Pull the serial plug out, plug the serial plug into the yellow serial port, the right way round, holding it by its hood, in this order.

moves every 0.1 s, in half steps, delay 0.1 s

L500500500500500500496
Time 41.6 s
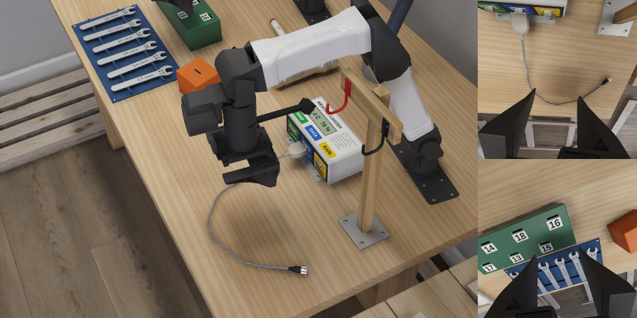C548 R451737596502600499530498405075 L496734457500600502532502405075

L504494510498498502500
L511486526496496506495
L521482549494492508500
L532480573492490510496
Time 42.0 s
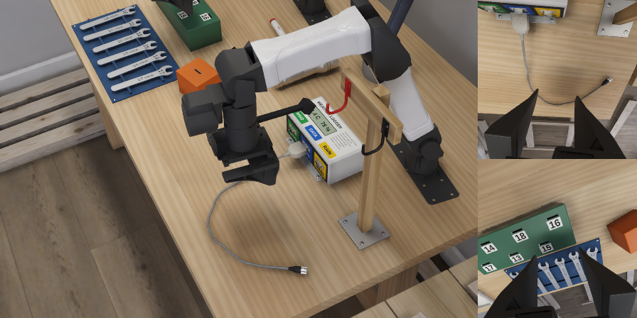C548 R451737596502600499530498405075 L497735458501600502532502405066

L539482593492486512500
L541492601492482514495
L543512601492478512500
L541534597494476512496
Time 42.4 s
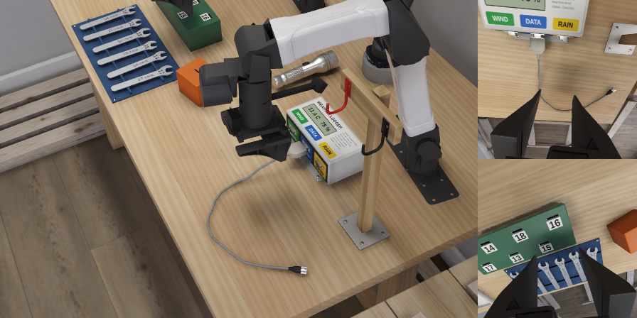C548 R451737596502600499530498405075 L504733473498600500534501406057

L532546589494476512500
L522550579494478512500
L508540558494480514500
hold
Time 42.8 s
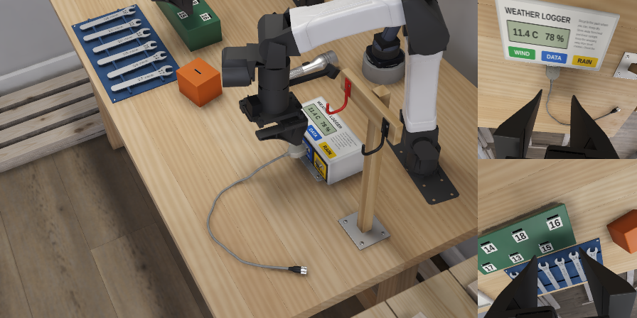C548 R451737596502600499530498405075 L511740485498600499539500408053

hold
hold
hold
hold
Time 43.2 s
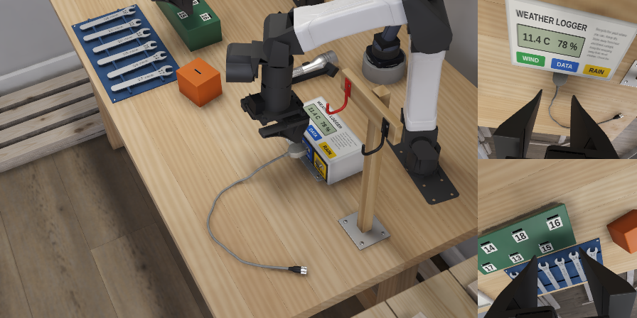C548 R451737596502600499530498405075 L509742487495600498543500410053

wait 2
L500502498
L502524498500498500500
L504552496504498494500
L508574496504496494500
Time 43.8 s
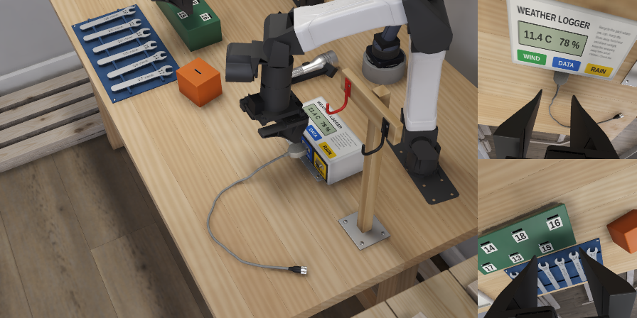C548 R451737596502600499530498405075 L509743487495600498544500410053

L508586498506494494500
L506588504
L504580512504498498500
L498562516
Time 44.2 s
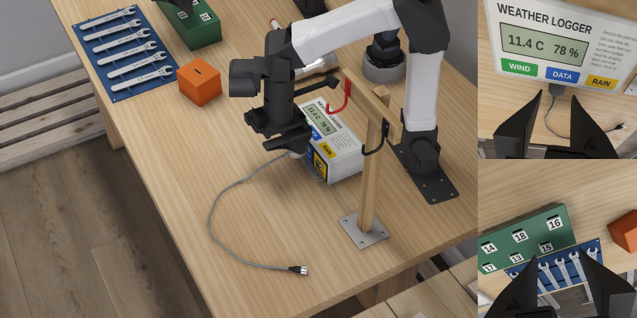C548 R451737596502600499530498405075 L512753487499600498545499411053

L494546516
hold
hold
L496516510
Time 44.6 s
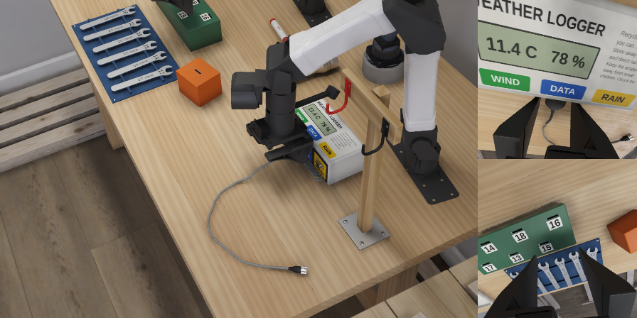C548 R451737596502600499530498405075 L512758487498600498544499410053

L500514508504498500460
L504514508504498498460
L506514508504498498460
L504512510504498496469
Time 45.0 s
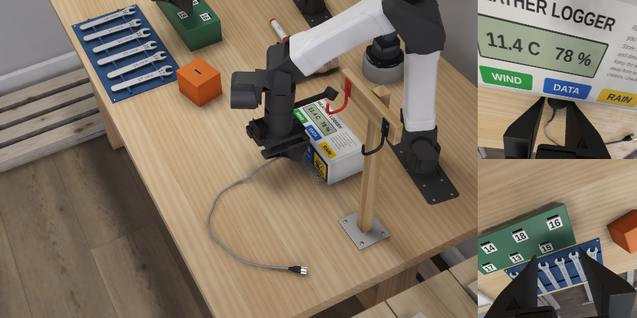C548 R451737596502600499530498405075 L511758487497600498545500410031

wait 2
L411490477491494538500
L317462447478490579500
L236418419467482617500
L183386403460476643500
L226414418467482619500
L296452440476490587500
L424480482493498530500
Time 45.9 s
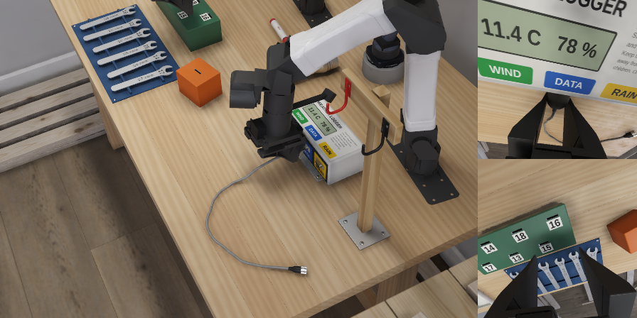C548 R451737596502600499530498405075 L493755482471595490548505412031

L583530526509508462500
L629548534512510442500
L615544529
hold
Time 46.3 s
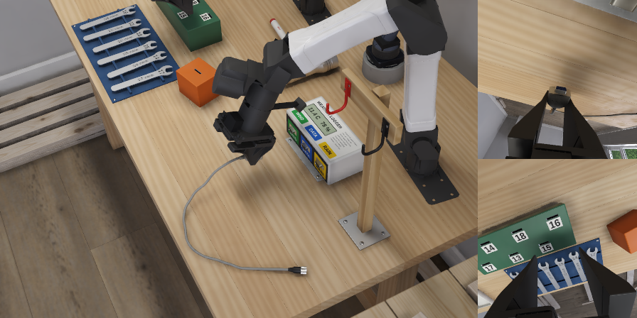C548 R451737596502600499530498405075 L491754481469594489548506412031

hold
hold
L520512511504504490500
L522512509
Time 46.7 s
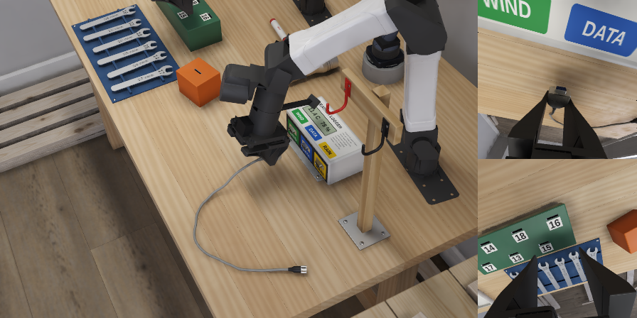C548 R451737596502600499530498405075 L497756482477597491547504412031

L540508499504504494500
L560504486
L585502476506504492500
L589494468504506496500
